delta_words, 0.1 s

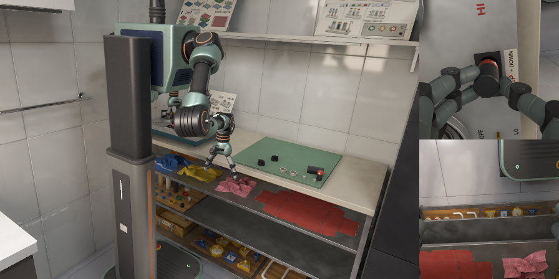R 77 578 1177, 0 100 0, -82 0 57, 126, tips 0 -75 146, 12 74 147, -12 74 147. L -202 530 1805, 0 100 1, -71 1 -71, 17, tips 0 17 145, 12 -17 146, -12 -17 146. Base. Camera 1446, 2 34 94, 100 -5 0

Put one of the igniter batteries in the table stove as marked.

R right 0i500500500m500500500 L left 1 down 5 near 2 tipaway 1 tipright 1 close 14t500491497i500510496m500507498 B500500500
